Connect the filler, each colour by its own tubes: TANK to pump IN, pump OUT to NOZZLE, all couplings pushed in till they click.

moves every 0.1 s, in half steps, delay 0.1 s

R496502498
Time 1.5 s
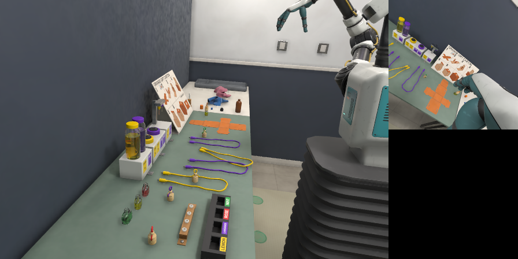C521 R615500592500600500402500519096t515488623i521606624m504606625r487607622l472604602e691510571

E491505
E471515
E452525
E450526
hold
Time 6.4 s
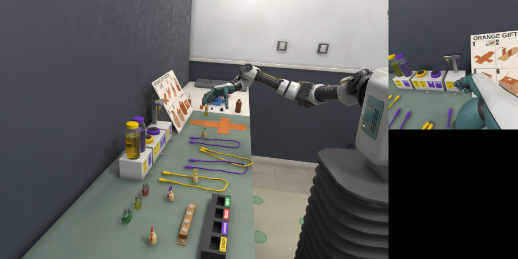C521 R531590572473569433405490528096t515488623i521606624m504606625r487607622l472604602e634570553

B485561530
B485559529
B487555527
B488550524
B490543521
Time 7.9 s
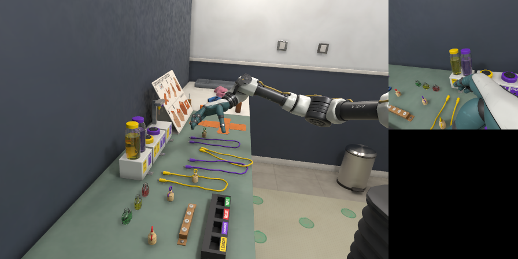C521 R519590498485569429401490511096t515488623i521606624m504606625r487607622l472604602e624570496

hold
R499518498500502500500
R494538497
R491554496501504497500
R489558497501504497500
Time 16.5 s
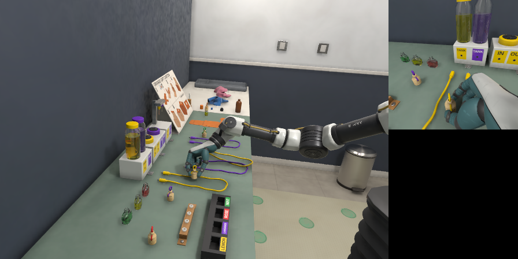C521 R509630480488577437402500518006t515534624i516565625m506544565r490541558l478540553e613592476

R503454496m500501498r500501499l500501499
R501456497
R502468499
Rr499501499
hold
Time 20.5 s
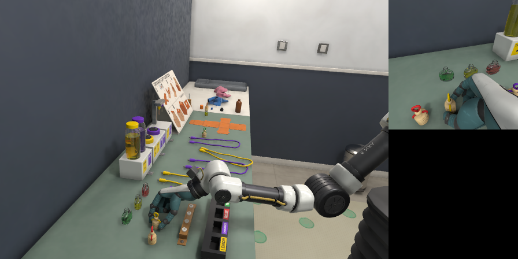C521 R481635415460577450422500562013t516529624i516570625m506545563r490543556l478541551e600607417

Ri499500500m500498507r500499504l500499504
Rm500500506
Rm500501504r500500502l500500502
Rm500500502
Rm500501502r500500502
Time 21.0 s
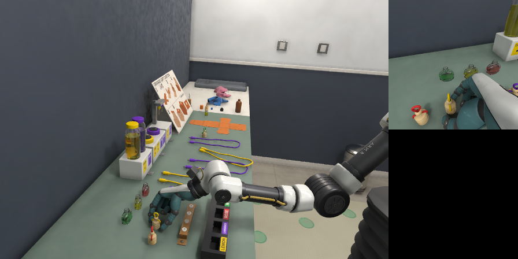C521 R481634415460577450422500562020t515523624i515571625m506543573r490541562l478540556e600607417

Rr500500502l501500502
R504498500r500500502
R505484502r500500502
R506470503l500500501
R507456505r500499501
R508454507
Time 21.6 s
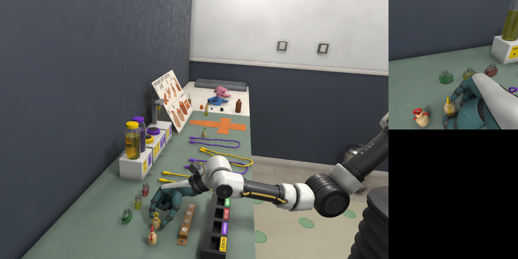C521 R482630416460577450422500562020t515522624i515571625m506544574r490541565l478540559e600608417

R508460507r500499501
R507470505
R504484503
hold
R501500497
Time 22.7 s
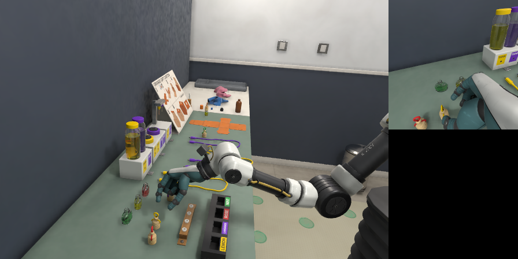C521 R487619421454573450426499567020t515522624i515571625m506544574r490540566l478540559e603610419

R554464539484524516500
R555464540486524515500
R560468545487526514500
R563474547491528512500
R566482548495530507500
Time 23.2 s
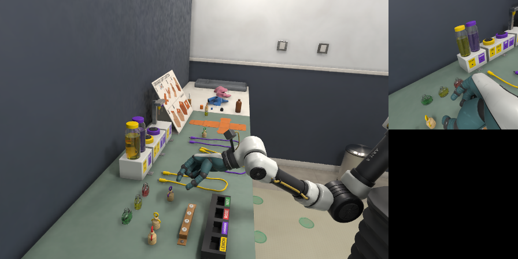C521 R501609433433559455443499582020t515522624i515571625m506544574r490540566l478540559e617618425

R567490550497530502500
R565498550499530498500
R561502546501528497500
R548502537503524498500
R535502526502516499500
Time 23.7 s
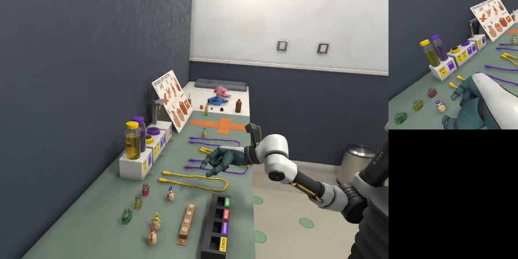C521 R518607447423558473467500595020t515522624i515571625m506544574r490540566l478540559e631622430

R519502513500508500500
R507502505
hold
hold
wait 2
R501502497
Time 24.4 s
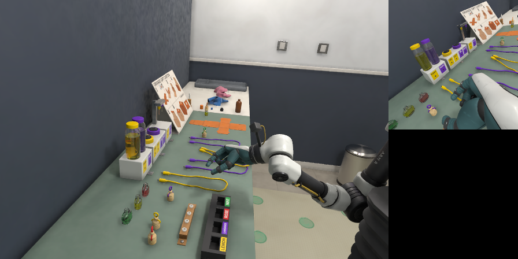C521 R521607450422558478473500596020t515522624i515571625m506544574r490540566l478540559e634623431

hold
R499502498
hold
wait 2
B502497501
B508489505
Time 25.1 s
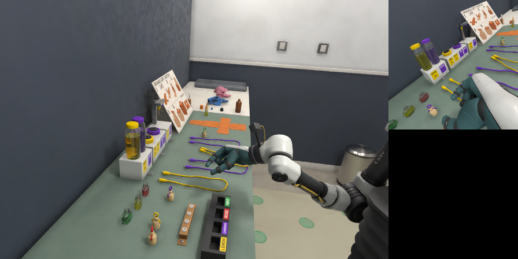C521 R521607450422558478473500596020t515522624i515571625m506544574r490540566l478540559e634623431

B517479511
B525469517
R498506508499500498500 B532461521
R505502513 B536456522
B537454522
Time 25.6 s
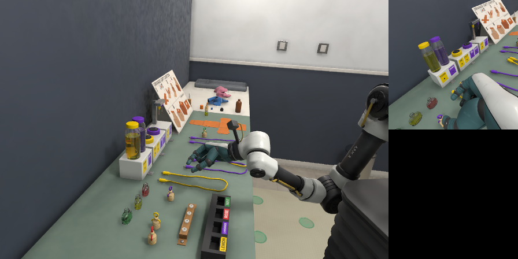C521 R502607454423559474467499594020t515522624i515571625m506544574r490540566l478540559e620623444

B534452521
B531457520
B526468516
B519479512
B510491506
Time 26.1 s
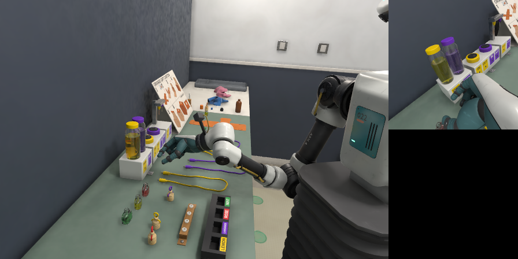C521 R478607464426559468460500592020t515522624i515571625m506544574r490540566l478540559e594623459

hold
hold
hold
hold
hold
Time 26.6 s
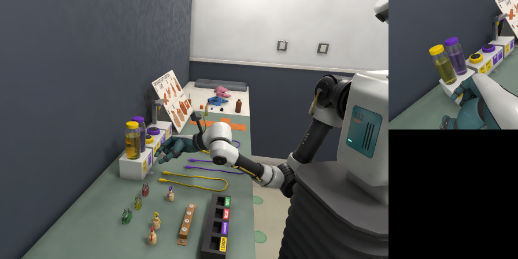C521 R477607463425558468460500592020t515522624i515571625m506544574r490540566l478540559e591623460

hold
hold
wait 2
Rt500499501i500502501
Rt499491502i499511502
Rt499479502i499523501
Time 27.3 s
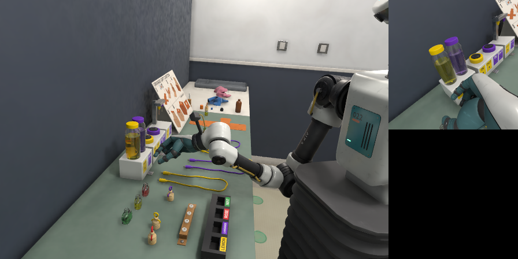C521 R477607464426558468460500592022t515521625i515573626m506544574r490540566l478540559e591623460

Rt500471499i500528498
Rt501476496i501522496
Ri501511497
Rt500494498
hold
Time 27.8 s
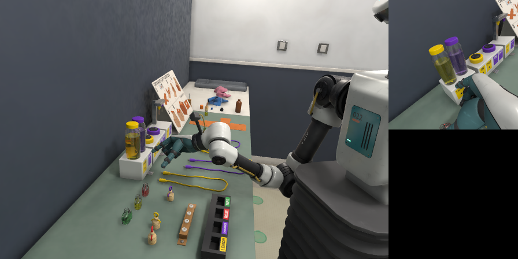C521 R477607464426558468460500592070t516489623i515605624m506544574r490540566l478540559e591623460

Rt500501500i500499500
R506506504500504500500t500515501i500489502
R516512513501512497500t500517499i500486502
R527518524502522493500t500515494i500485495
R532522532501528491500t500512487i500489491
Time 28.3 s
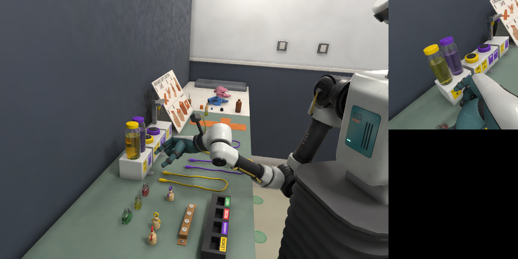C521 R479608466425560472466500594050t515504623i515593626m506544574r490540566l478540559e592623460

R536526535501530491500t501510485i501488483
R536528537502530493500t501512489i501490487
R536528537502532493500t501512494i501490492
R536526537503532490500t501509498i501490498
R536526535501532491500t500503499i500495500
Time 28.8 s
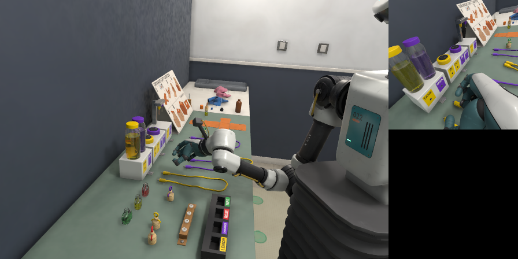C521 R488615477425565494493501600021t517522607i516573608m506544574r490540566l478540559e596624460

R533526534501530491500t500499500i501495500
R527522530502526493500t500499500
R520516522502520495500t500502500
R513510512500512496500t501504500
Rt500502499i500497499m500500499r500500499
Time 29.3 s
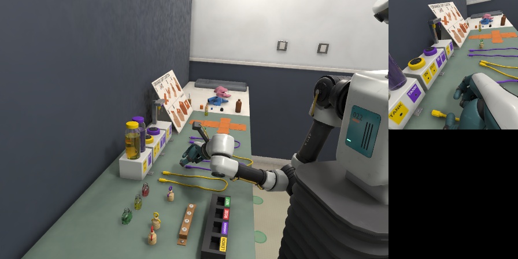C521 R496621486430570512516500599016t517525606i518567607m506544574r490540566l478540559e597624461

Rt500501500i499500500m500499500r500501500
Rt500502499i500497499m500500499r500500499
Rt500500501i500500501m500500501r500500501
R494508500500500494500t500501500i500499500r500499500
R484514502499500486500i500500501r500500501
R473522502496498478500t500502500i500498500m500500499r500500499
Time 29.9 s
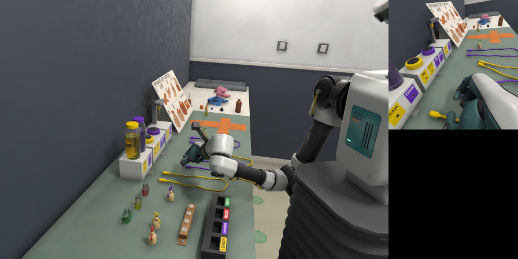C521 R495622486432572512517500598012t517527606i518565608m506544574r490540566l478540559e595624461

R465528503495498470500t501505498i501495498m500500497r500501498l501500499
R461530505496498467500t500501500i500498499m499500500r500501500l501499500
R463528504496498469500t501504499i501496499m500500499r500500499l501500499
R471530503497498475500t500499501i500500501m500500502r500500501l500500501
R480532504498498484500t500503499i500497499m500500499r500500499l500500499
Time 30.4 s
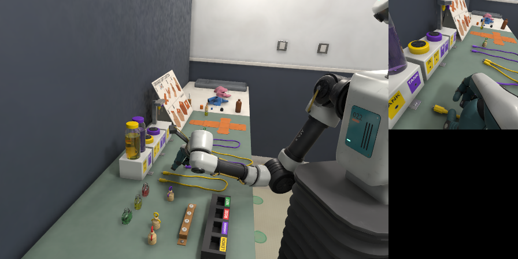C521 R487629488452587508516499599007t518531606i518562607m506543573r490541565l479539559e580619462

R488534503498500490500t499499501i499502501m500500501r500500501l500500501
R494534500t500499501m500500501
R497526499
hold
R501502497i500501500
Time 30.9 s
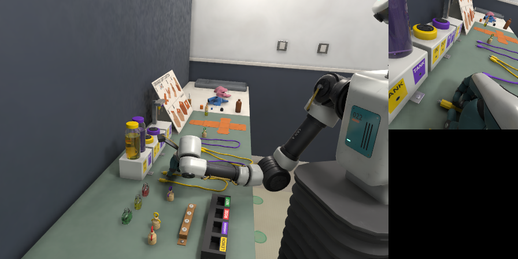C521 R484638488460591507515500599007t518531606i518562608m506543574r490540566l479539560e576618461

hold
hold
R502504499
R502508499
R502510499
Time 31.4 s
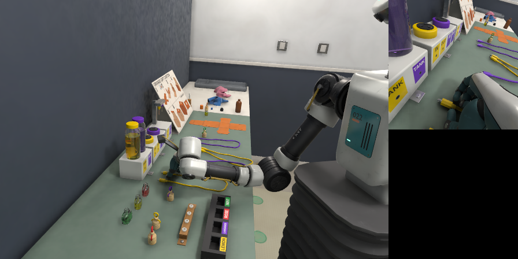C521 R484639488460591507515500599008t518531606i518563608m506543574r490540566l479539560e576618461

R502510499
R502510499
R501510497
R502500499
hold
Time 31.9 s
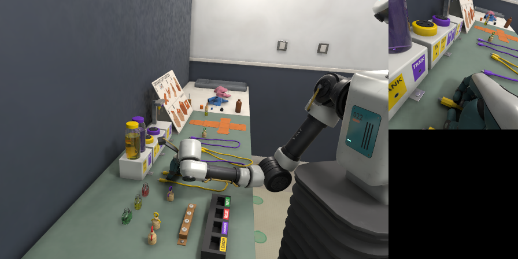C521 R484640488459591507515500599007t518531606i518563607m506543574r490540566l479539560e577618461

hold
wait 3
Rt500505500i501495500
R501502497
Ri500495500
Ri500495500
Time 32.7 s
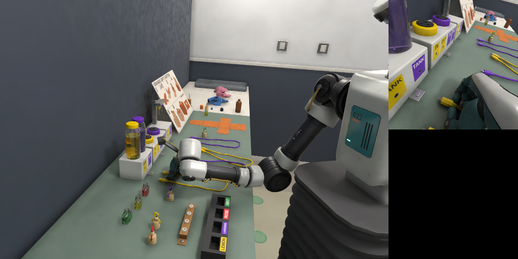C521 R484640488460591507515500599002t518535606i519559608m506543574r490540566l479539560e577618461

Ri500495500
Rt499498500i500497500
Rt500500499i501498499
Rt500504497i501497497m500500497r500500497l500500498
Rt501506496i501495496
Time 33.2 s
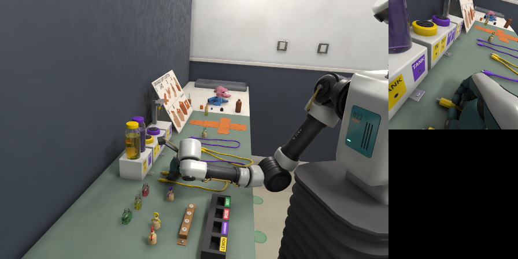C521 R484640488460591507515500599000t518534606i519556608m506543574r490540566l479539560e577618461

Rt500505497i500496497m500500497r500500497l501500497
Rt500504499i500496499m500500497r500500497
Rt500503499i501497499m500500497r500500497l501501498
Rm500500497r500500497l500500498
Rm500500497r500501498l500500498
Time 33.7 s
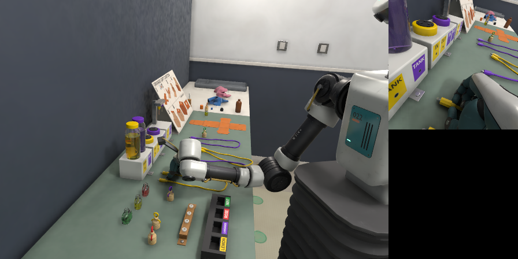C521 R484640488460591507515500599000t518535606i519556608m506543569r490540561l479540556e577618461

Rl500501498
R502492499t500505498i500495498m500501499
R502470499t501509496i501491496m500501499r499501499
R504444500500496504500t501511494i502490494m500501498r499501498l500501499
R510424504500492511500t501512494i502489493l500501498
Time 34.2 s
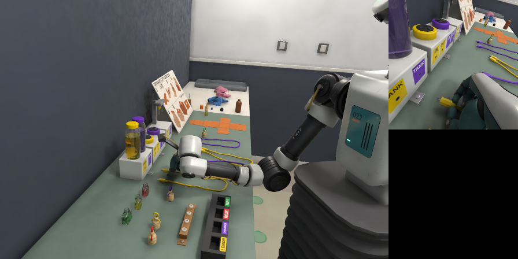C521 R484636488459591506515500599000t518536606i519555608m506544566r490542559l479541553e576618461

R518412508501488514500i502490494m500500498r500501498
R523408510500486517500t501510495r500501498
R526408511499484520500l500500499
R527406513499484520500
R525406514501484519500
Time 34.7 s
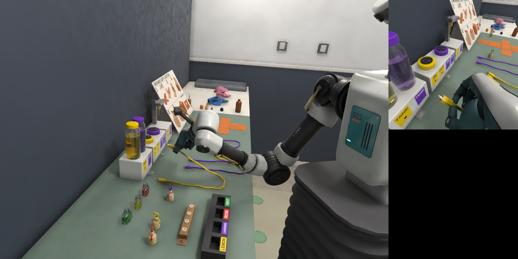C521 R489611491445584500503501600000t518537605i519554607m507544563r490543556l478542551e579618471

R524408512501486519500
R520420513499488520500
R514438518495492519500
R511456522491494516500
R500494526487502511500
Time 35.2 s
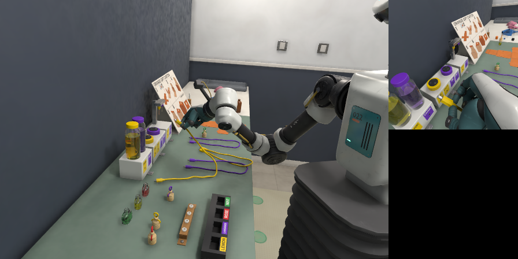C521 R493590495432573492492503600000t518537605i519554607m507544563r490543556l478542551e583610494

R487546531479512506500t501511495i502489494m500501499
R475578536474518504500t501510495i502490494
R471588535473520502500t501512494i502488493
R473588534475522501500t501515492i502485491
R475586534475522501500t502517490i503484489
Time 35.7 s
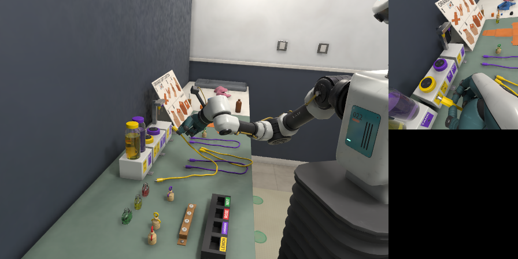C521 R488604505427567487504523597000t518537606i520554607m506545563r490543556l478542551e591598513

R477574529479518502500t503519488i504482487
R483558522483512500500t503521486i504480485
R492534512489508500500t503522485i505479484
R498514505
Rt503518489i504483488r500501499
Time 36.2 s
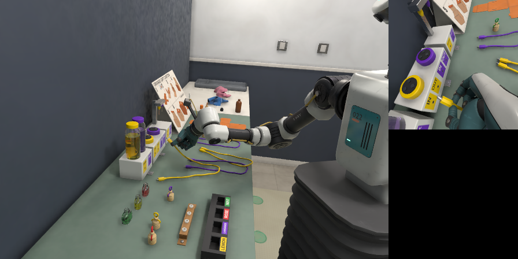C521 R483619511424564486516538591000t518537606i519554607m507545562r490543556l478542551e592601510

Rt502514492i503486491m500500499r500501498l500501499
Rt501510495i502490494
Rr500501500
Rr500500501l501499500
R499504498493496494500
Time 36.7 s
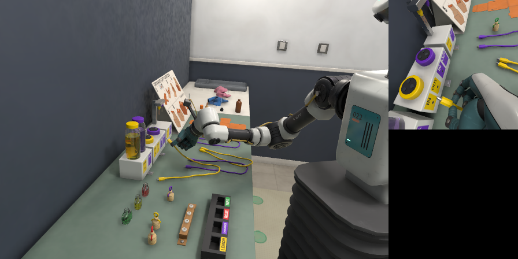C521 R483619511424564486516538591000t518537606i520554608m507545562r490544555l478543550e592601510

R497510499489492487500
R496514500484488481500t502512494i502488493m500500501l500500501
R496516500480486478500t501511494i501489493
R496514500478484477500t501512494i502488493
R497516499478484477500t502514492i503486491
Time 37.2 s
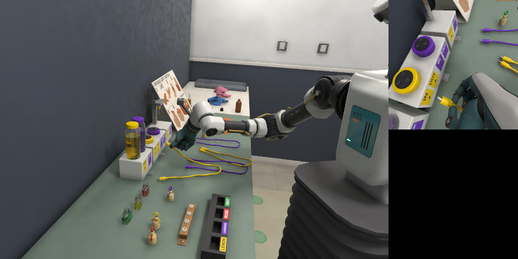C521 R483622511437571470514548586000t518537606i520554608m507545562r490543556l478542551e589595515

R496516500480486476500t502517490i502484489
R496516500479486474500t502516491i503485490
R496518500477486475500t501511494i502489493m500500499r500500499l500500499
R496518500478484477500i502489494
R496518500480486478500l501500500
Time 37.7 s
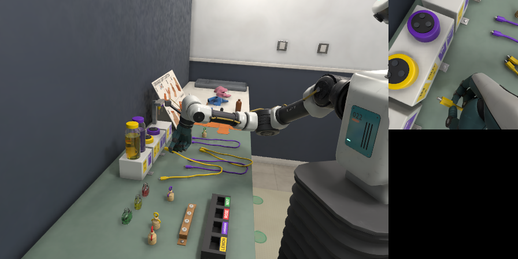C521 R482627510459575448515562577000t517537606i520554608m507545562r490543555l478542550e580590515

R496518500481488480500m500500501
R491516499484490483500
R487512499489492487500
R479508502
R477506503499498498500
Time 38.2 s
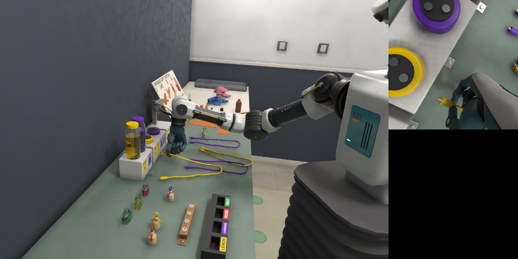C521 R480631510476571433518571568000t517537606i520554608m507545563r490543555l478542550e568591507

R487504501
hold
R502500499
hold
hold
R500500500500502500500
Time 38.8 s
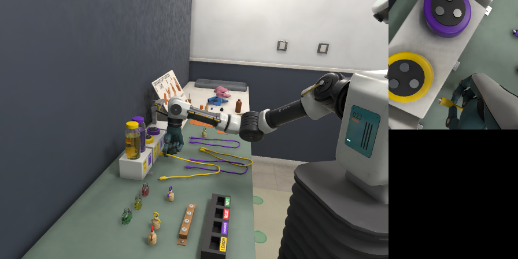C521 R478631511477571433518570569000t517537606i520554608m507545563r490543555l478542550e563591503

R496500501500508494500
R494500500499512487500
R491500499499508492500
R493502498
R496500500
